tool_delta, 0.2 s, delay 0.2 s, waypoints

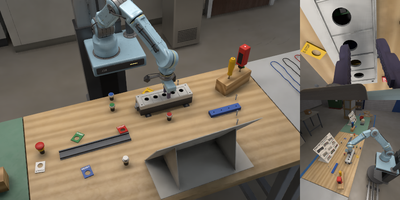R 58 1082 1152, -1 100 -1, 32 0 -95, 34. Base. Camera 1170, -1 70 71, 100 2 0

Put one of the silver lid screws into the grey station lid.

R558436495500490499488
